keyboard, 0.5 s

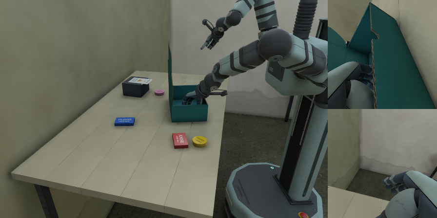R 231 304 1376, -56 80 24, 47 7 88, 81, tips 13 -10 103, 18 89 104, 3 90 105, -11 90 102. L 118 504 963, -20 98 -7, 46 3 -89, 55, tips 12 -6 104, 18 -74 105, 3 -74 105, -11 -74 103. Base. Camera 525, -1 45 89, 100 2 0

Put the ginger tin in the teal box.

L> r31 thumb 1 1 0
